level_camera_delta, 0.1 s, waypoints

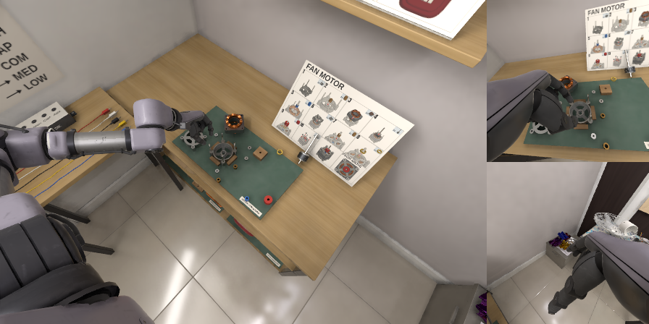R 430 587 -134, 12 94 32, 94 0 -35, 96, tips 15 -12 123, 26 105 124, 5 106 125, -16 106 122, -40 102 103. L -128 644 423, 32 93 -21, -36 -8 -93, 15, tips 15 -26 124, 22 -68 125, 5 -43 74, -11 -40 66, -27 -37 59. Base. Head 43 63. Camera 834, 0 89 45, 100 0 0

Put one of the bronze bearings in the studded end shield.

R501499499500500501500 L507501481505500507485t501483495i498517495m500500498r500500498l500500499 B500500500 E499500
